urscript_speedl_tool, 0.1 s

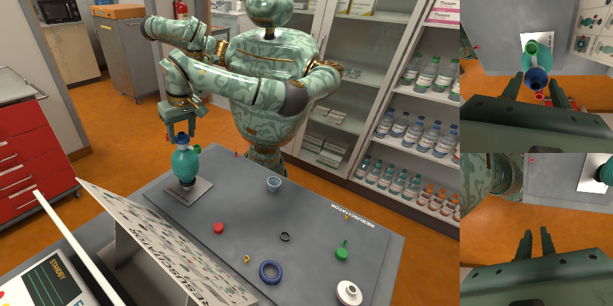R -118 355 862, 0 100 0, -33 0 -94, 18. L -139 384 585, -8 99 11, -81 0 -59, 53. Base. Camera 625, 1 61 79, 100 -2 0

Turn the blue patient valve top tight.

speedl(in_tool([0.000, 0.000, 0.000, 0.00, 0.00, 0.00]), a=5) # right
rq_move(213) # right
speedl(in_tool([-0.003, -0.001, 0.006, 0.03, 0.49, 0.00]), a=5) # left
rq_move(131) # left
set_base([0.000, 0.000, 0.00])
